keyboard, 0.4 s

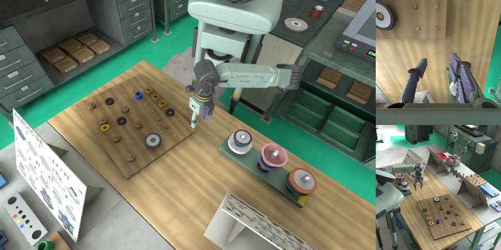R 80 672 487, 1 100 0, 76 -1 65, 52. Base. Camera 835, 4 82 57, 100 -5 0

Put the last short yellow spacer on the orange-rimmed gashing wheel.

> a94 f16 w8 e6
